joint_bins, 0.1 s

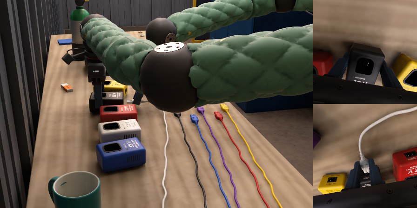R joints 85 13 -96 83 -107 66 -142, 873 170 32, 27 20 -94, -58 81 1, 18. L joints 78 33 -82 72 80 -89 -107, 963 234 32, 0 0 -100, 58 -82 0, 64. Torso joints 648. Camera 231 1052 479, 50 -77 -39, -84 -54 0

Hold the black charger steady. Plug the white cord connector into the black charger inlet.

128 127 127 127 127 128 129 0 128 128 128 128 128 128 128 127 128
